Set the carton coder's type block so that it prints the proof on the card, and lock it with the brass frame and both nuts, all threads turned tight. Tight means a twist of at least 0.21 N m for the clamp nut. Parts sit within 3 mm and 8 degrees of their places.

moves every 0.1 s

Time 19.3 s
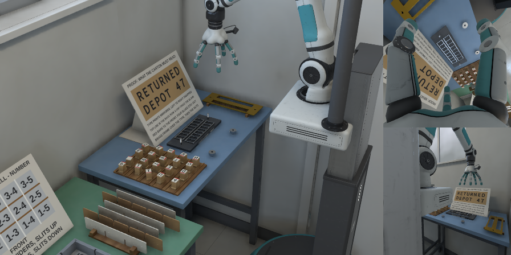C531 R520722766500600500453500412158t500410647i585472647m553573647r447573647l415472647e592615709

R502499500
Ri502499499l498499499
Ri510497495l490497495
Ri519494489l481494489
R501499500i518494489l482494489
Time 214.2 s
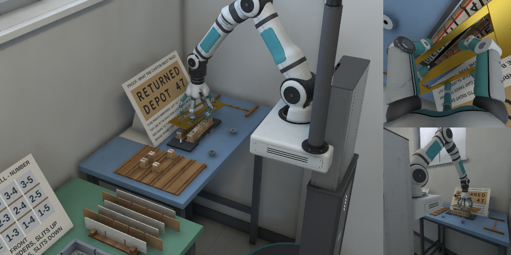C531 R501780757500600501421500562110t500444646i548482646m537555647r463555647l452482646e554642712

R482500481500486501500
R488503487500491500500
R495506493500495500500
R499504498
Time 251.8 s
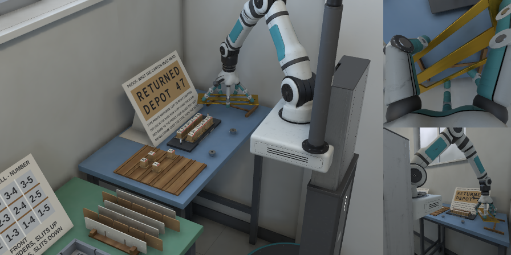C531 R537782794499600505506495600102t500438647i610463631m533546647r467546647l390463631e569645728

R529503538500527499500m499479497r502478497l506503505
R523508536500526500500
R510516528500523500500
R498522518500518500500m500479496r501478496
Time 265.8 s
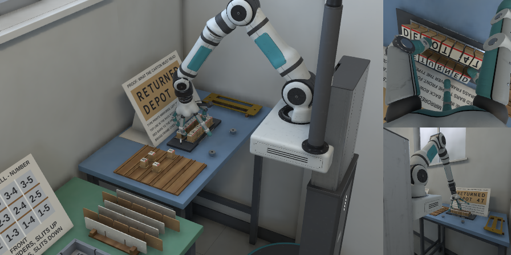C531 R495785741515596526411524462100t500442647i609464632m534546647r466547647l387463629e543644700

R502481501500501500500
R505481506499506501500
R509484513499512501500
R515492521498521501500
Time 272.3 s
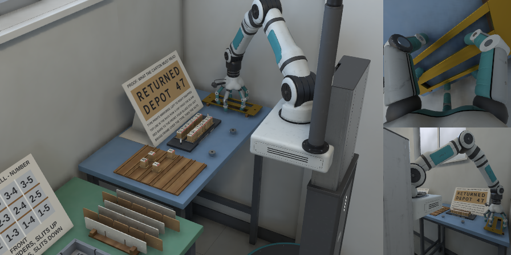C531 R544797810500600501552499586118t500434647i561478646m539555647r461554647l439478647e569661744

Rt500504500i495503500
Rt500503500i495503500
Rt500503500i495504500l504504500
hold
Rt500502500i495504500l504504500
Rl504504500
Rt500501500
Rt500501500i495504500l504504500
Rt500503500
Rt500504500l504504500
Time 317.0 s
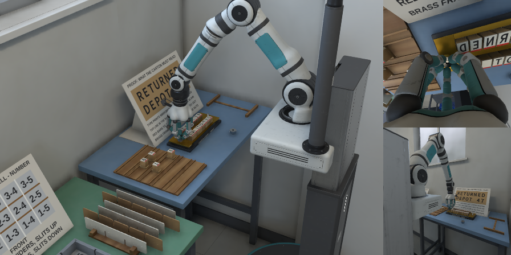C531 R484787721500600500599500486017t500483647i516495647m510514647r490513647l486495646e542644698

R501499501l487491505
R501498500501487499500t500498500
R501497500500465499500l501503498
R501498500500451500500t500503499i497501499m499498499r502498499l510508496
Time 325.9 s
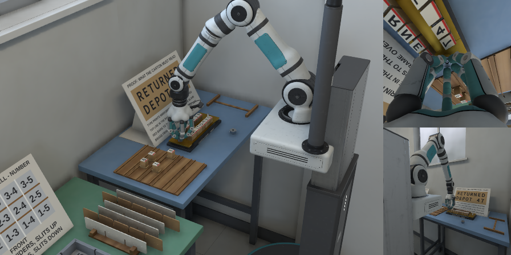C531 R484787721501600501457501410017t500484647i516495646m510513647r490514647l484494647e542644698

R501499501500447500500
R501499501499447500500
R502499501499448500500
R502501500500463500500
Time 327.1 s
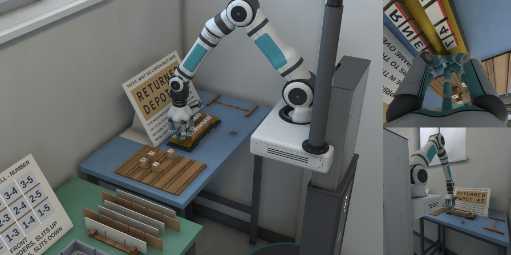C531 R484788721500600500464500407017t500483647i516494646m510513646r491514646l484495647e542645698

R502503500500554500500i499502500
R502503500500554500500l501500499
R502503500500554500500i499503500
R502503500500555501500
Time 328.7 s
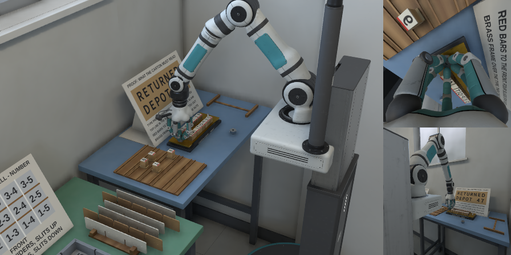C531 R484788721501600501549499587018t500483647i516496646m509514646r490514646l485495646e542645698

R501503500500554501500
R501503500500555501500r501498500
R501503500500555500500i500500501
R501503500500554500500
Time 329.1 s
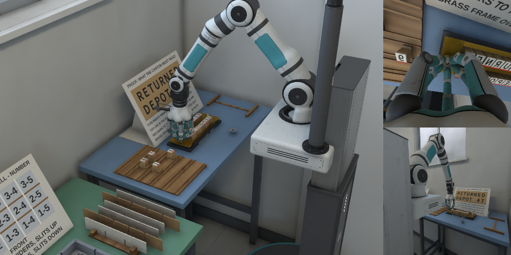C531 R484788721500600501594500535018t500483647i517498646m510514646r491514646l485496646e542645698

R501503501500544501500i499499500
R501503500500524501500i499499500l501499500
Ri499498500
hold
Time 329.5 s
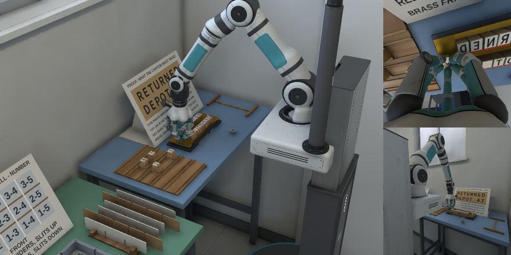C531 R484788721500600500599500486017t500483647i517497647m510514646r492514647l485496647e542645698

Rr499497500l501498500
R501502500t500498500i501497500m502502500r497499500l498497500
R501499501i501496500r496500500l497497500
R501498501500491500500
R501498500500470500500r498502500l498500500
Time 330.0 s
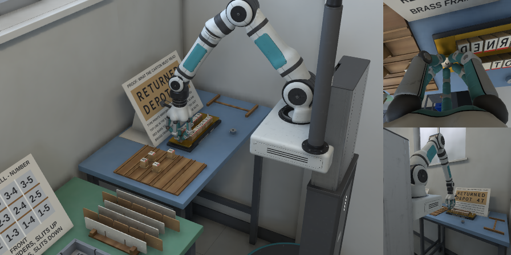C531 R484788722500600500600500498021t500481647i518493647m511515646r488514647l482493646e542644698

R502498500500453500500t500502500i498501500m499498500r501500500l502502500
R502498500500448500500t500503499i495503498m497496498r504497498l504503498
R501499500500447500500t500502500i498502500m499499500r502499500l501501500
R501500500500447500500t500502499i498501499m499499499r502499499l502501499
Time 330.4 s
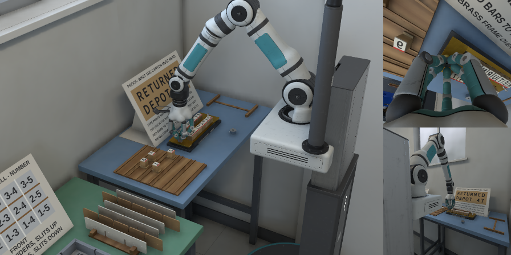C531 R484787721500600501579499561016t500484646i515495646m510513646r491512646l485495646e542644698

R501500501499447500500t500500501i501500501m500500501r500501501l500500501
R501499501499447500500
R501499501500447500500
R502499500500447500500
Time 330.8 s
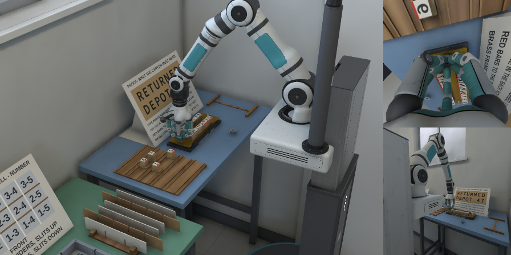C531 R484787722500600500512500599017t500484647i516495647m510513647r491513647l484495646e542644698

R502499500500447499500
R501500500500447500500
R501500500500447500500
R502499501500448500500
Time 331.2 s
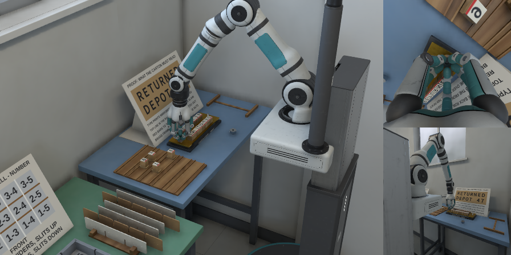C531 R484787721500600501437499578017t500484647i516495647m510513647r490514647l485495646e542644698

R501499501500447500500
R501500500500447500500
R501500500500447499500
R501500500500447499500
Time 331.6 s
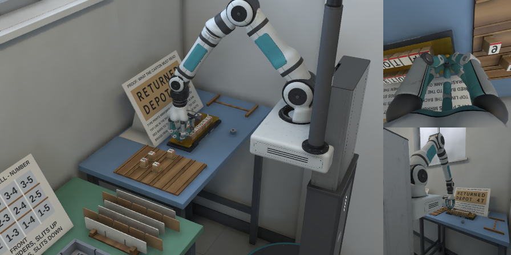C531 R484787721500600501400500499017t500484647i516495647m510513647r490514647l485495646e542644698

R501500501500447500500
R501499501499447500500l498500501
R502499500500447500500
R501500500500447500500
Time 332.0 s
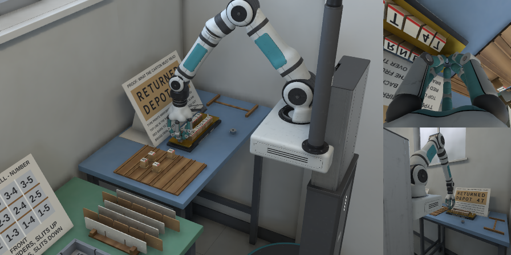C531 R484787721500600501431501428017t500484647i516495647m510513647r490514647l485495646e542644698

R501500500500447500500
R501500501500448500500
R502499501500448500500
R501499500500447500500l501500500
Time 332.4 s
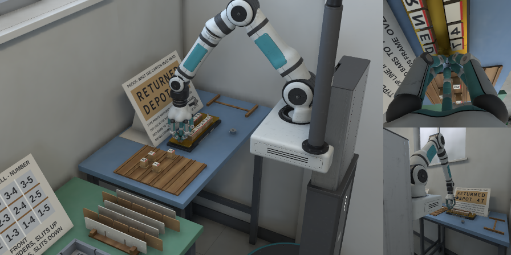C531 R484787722500600501503501400017t500484647i516495647m510513647r490514647l484495647e542644698

R501499500500447500500
R501500500500452500500
R502502501500471500500
R501504501500495500500
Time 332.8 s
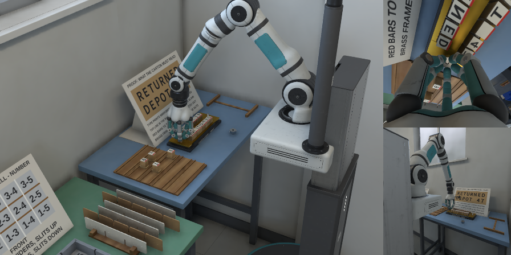C531 R484788722500600501555501416017t500484647i516496647m510514647r490514647l485495647e542644698

R501504500500523500500l500501500
R501504500500544500500
R502504500500553500500i499499500l500499500
R502504500500554500500
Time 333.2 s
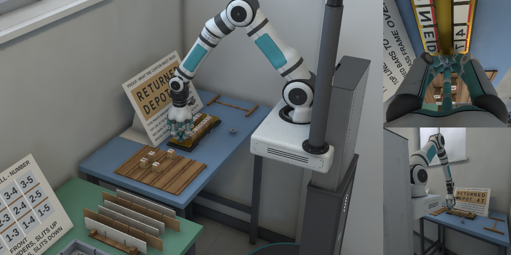C531 R484788722500600501495501400017t500484647i516495647m511513647r491514647l484496647e542645698

R502504500500554500500i499499500l500499500
R501504500500554501500t500500499i499500499m498501500
R501504500500555501500l500498500
R501504500500555500500m497502500r499499500
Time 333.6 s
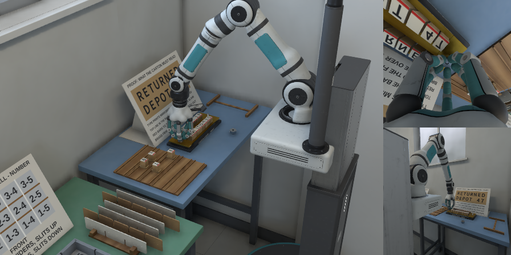C531 R484788721500600501425501434017t500484646i516494646m511512646r490513647l484495646e542645698

R501504500500554500500
R502504500500554500500
R502503500500554501500
R502504500500554501500i500502501
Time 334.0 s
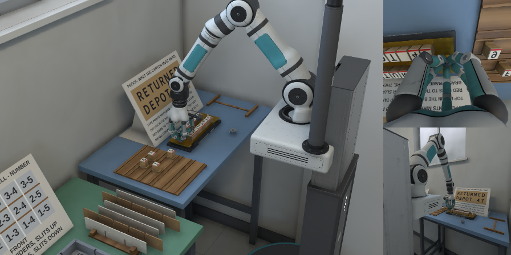C531 R484788721500600501400500507017t500484646i515494646m509513646r490513647l484495646e542645698

R502504500500555500500r500501500
R502504500499555500500t500500501m499502501l501499501
R502504500499554500500r501501500
R502504500500554500500
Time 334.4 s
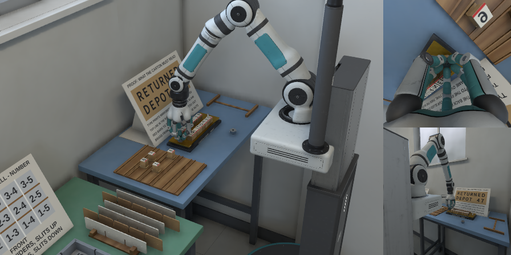C531 R484788722501600500435500576017t500484647i515495647m509514647r490514647l483495647e541645698

R502504500500554500500i501502500l502499500
R502504500500554501500t500499500m500501501
R502504500500555501500
R501504500500555500500l502498500
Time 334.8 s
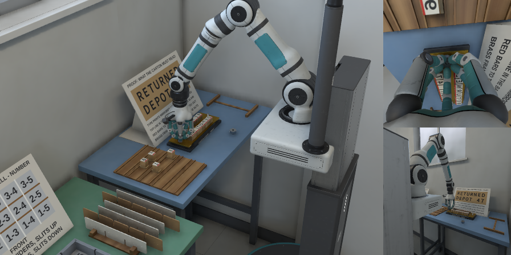C531 R484788722500600500499500600017t500483647i516496647m509514647r490514647l484495647e542645698

R501504500500554500500m501500500
R501504500500554501500r500499500
R501504500500554501500i500499500
R501504500500555500500
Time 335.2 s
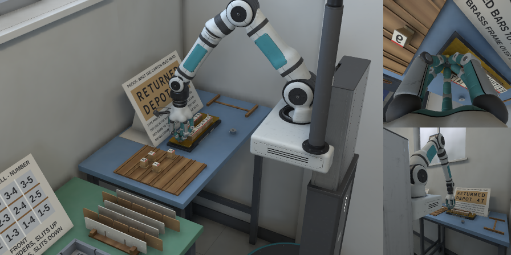C531 R484788722500600500577500563018t500483647i516496647m509514647r491514647l484496647e541645698

R501504500500555500500l502497500
R501504500501554501500i500499500
R501504500501553501500
R501504500500537500500i500498501
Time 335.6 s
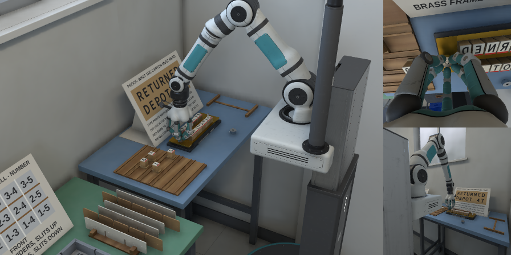C531 R484788721500600501600500492018t500483647i516496647m510514647r491513647l484496646e542645698

Ri499498500
R501504501500504500500m500500501r499500500l502496501
Rt500501500
hold
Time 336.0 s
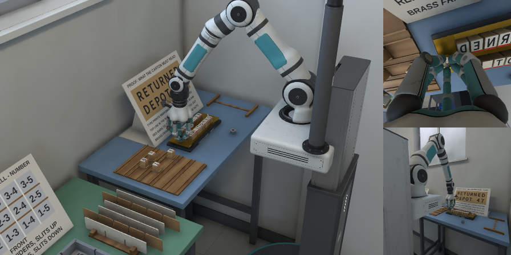C531 R484788721501600500599499486017t500483647i516495647m510514647r490513647l485496647e541645698

Rt500499500i500498500r499501500l501496500
R501502501t500497500i502498500m501502500r499502500l498495500
R501499501500499500500
R501498500500483500500i502500500m502503500l497497500
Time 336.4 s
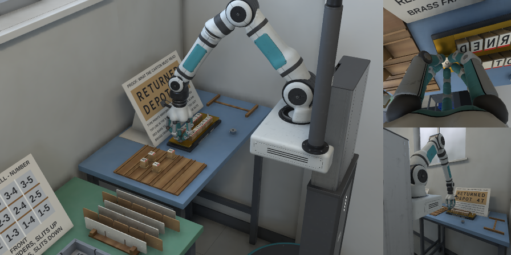C531 R484788722501600500599499487020t500481647i517493647m510514647r489514647l484492647e542645698

R501498500500462501500t500501500i500501500m501500500r501500500l500502500
R502499500500450501500t500503499i497502499m498497499r502498499l502504499
R502499500500447500500t500501500i500501500m500499500r500499500l500503500
R501499500500447500500t500501499i499501499m499499499r500499499l501502499
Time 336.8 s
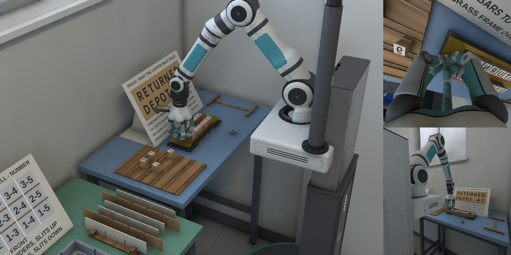C531 R484788721500600501580499560019t500483646i517494646m510514646r490514646l484494646e542644698

R501499501500447500500t500504498i495502497m497496497r503496497l505502497
R501499501500447500500t500507497i490503495m494492495r506492495l510504495
R501500501500447500500t500507497m494492495
R501500500500448499500t500504498m496495497
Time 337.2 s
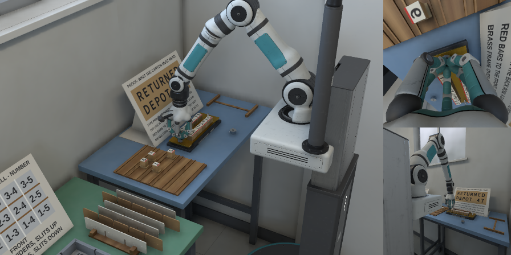C531 R484788722500600501514499599007t500488644i510496643m507509643r494509643l490497643e542644698

R502499500500448499500t500496502i506499503m503505503r497505503l495499503
R502499500499447500500m503505503l494498503
R501499501499447500500i505499503m503504503r497504503
R501500501500447500500
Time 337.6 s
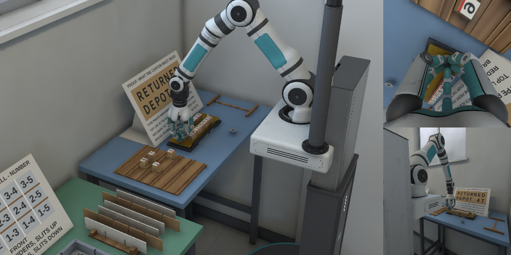C531 R484788722500600500439500579016t500484646i516495646m509513646r491513646l485495646e542644698

R501500500500447500500t500499501
R502499500500447500500l499500501
R501499500500447500500
R501500501500447500500
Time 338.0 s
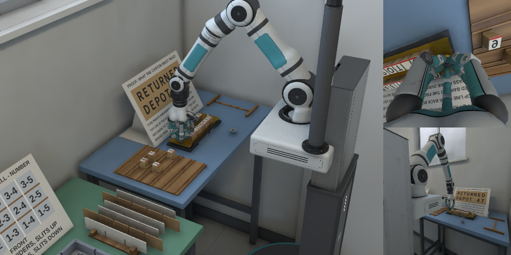C531 R484788721500600501402500521018t500483647i516495647m510514647r490514647l485494646e542644698

R501500501500447499500l499501501
R501500500500447499500l498501501
R501500500500447500500
R501500500500447500500
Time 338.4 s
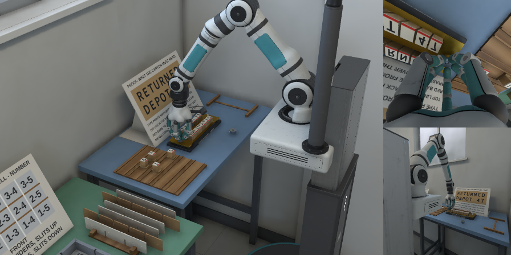C531 R484788721500600501422501437018t500483647i516495647m510514647r490514647l484495647e542644698

R502499500500447500500
R501499500500447500500
R501499501500447500500l501500500
R501500501500447500500
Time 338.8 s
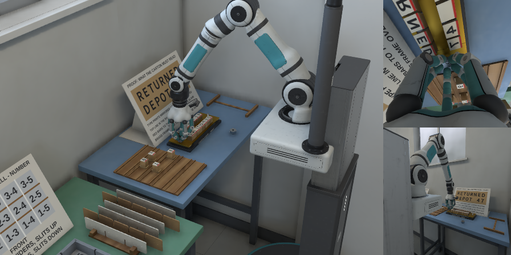C531 R484788721500600501481501402018t500483647i516495647m510514647r490514647l484495647e542644698

R502500501500448500500
R502499500500447500500
R501501500500459499500i499499500
R501503500500480500500
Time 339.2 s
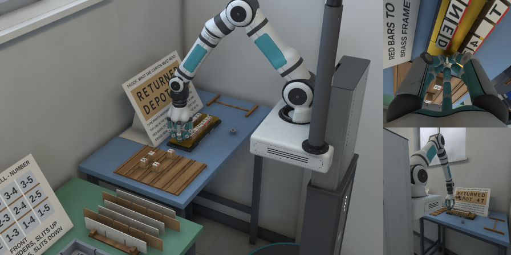C531 R484788721500600501551501414018t500483647i516495647m510514647r490514647l485495647e542645698

R502504500500507500500l499500500
R502504501500533500500m500499500
R501504501500548500500l499500500
R501504500500554501500
